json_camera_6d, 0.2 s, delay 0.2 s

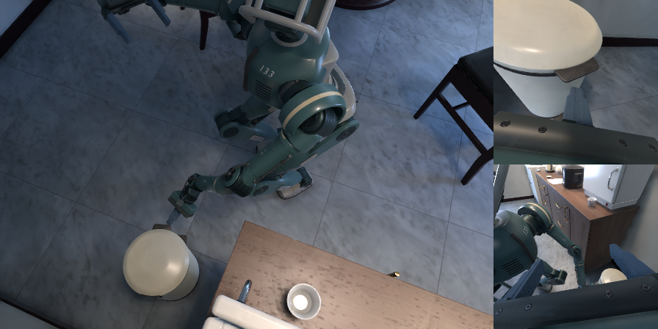R -248 -337 859, 60 80 9, -66 56 -50, 110. L -309 231 1400, -58 77 27, -72 -64 27, 0. Camera 1707, 0 -41 -91
{"right": {"position": [-0.248, -0.337, 0.859], "rotation": [0.450, -0.244, -0.859, -0.662, 0.555, -0.504], "gripper": 0.110}, "left": {"position": [-0.309, 0.231, 1.400], "rotation": [-0.383, 0.036, -0.923, -0.719, -0.639, 0.274], "gripper": 0.000}}

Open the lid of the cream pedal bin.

{"right": {"position": [-0.247, -0.337, 0.858], "rotation": [0.450, -0.244, -0.859, -0.661, 0.555, -0.504], "gripper": 0.110}, "left": {"position": [-0.319, 0.232, 1.372], "rotation": [-0.383, 0.036, -0.923, -0.720, -0.638, 0.274], "gripper": 0.000}}
